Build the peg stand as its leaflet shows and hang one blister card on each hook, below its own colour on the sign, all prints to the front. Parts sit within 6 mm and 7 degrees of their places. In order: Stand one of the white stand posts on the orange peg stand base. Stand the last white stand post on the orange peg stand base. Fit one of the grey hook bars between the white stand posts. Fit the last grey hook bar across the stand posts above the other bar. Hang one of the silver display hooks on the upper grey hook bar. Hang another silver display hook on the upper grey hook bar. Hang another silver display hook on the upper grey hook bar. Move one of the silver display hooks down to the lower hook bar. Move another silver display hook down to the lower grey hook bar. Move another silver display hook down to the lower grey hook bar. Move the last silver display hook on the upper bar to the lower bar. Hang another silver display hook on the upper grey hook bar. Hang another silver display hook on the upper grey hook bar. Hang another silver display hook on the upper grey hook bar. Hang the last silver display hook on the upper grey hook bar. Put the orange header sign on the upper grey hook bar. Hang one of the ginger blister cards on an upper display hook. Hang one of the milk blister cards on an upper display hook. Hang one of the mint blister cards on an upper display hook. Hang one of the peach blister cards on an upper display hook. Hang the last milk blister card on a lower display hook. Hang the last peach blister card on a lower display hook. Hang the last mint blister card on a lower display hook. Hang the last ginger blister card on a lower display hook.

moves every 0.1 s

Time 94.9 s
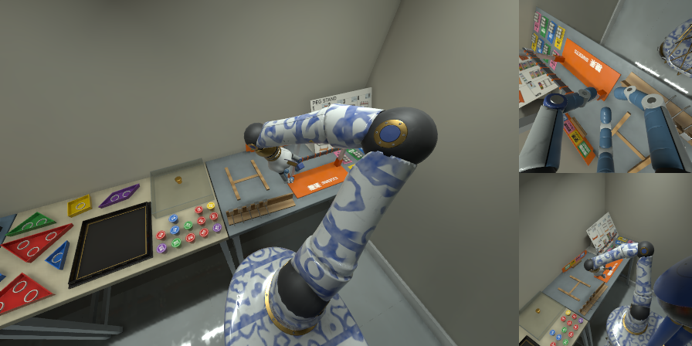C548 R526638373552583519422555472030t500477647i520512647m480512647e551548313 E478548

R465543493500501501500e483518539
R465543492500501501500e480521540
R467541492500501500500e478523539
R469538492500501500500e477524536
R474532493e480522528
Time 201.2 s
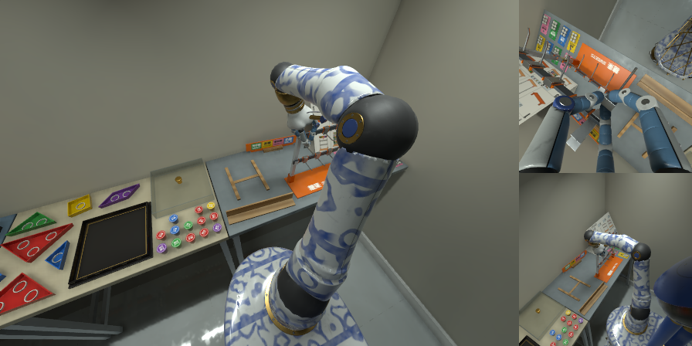C548 R543608393543590509417544466011t500488645i513507646m488507646e537541308 E478548

R525474530507497500500e510505506
R519479523506497500500
R515485518505498500500i490498496
R508494511i490499496m506496497
R501499504t500501500m506497497
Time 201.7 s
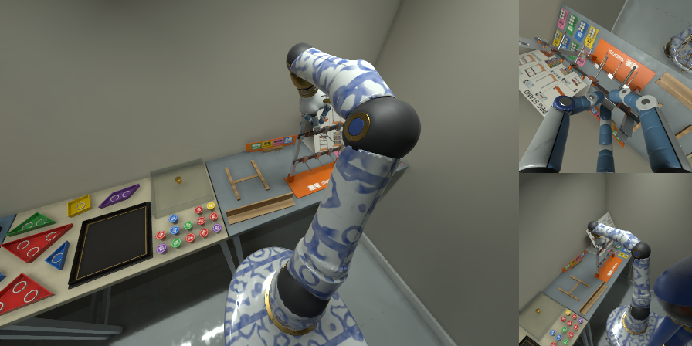C548 R551600402542589517418546466011t500489645i513507646m488507646e540543311 E478548

hold
Rm507498497
R500500500i492498496
Rm508498496
hold
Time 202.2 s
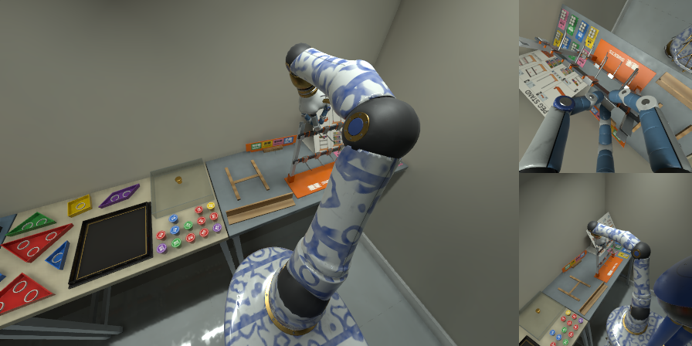C548 R551600402543589518418546466011t500488645i512507646m488507646e540543311 E478548

Ri491497496
Rt500502499
Rm509498496
R500501501
R497506505501498499500
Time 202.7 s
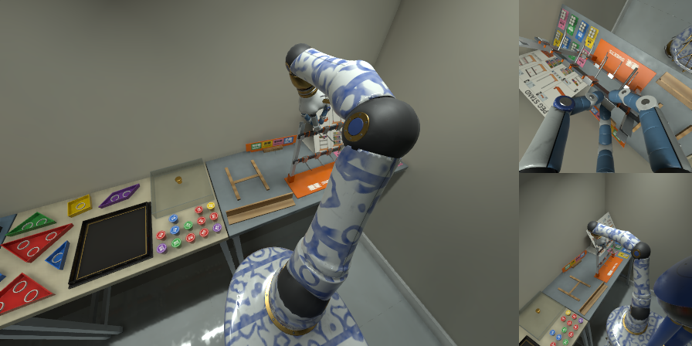C548 R551601403543589518418546466010t500488645i512507646m488507646e540543311 E478548

R495513510501497498500m509499496
R496517508
R499518503
R500514499501499500500i491498496
R501510498
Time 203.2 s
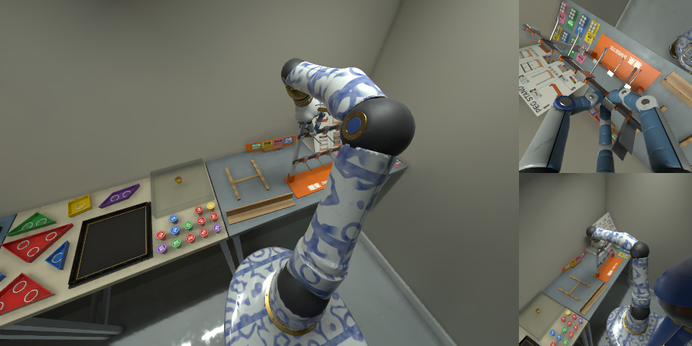C548 R550609405544588520420548464011t500488645i512507646m488507646e541545313 E478548

Rm508499497
hold
R500502499i491497496
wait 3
Rt500501499i496499498m505500498
Rt500501500i499500500m501500500
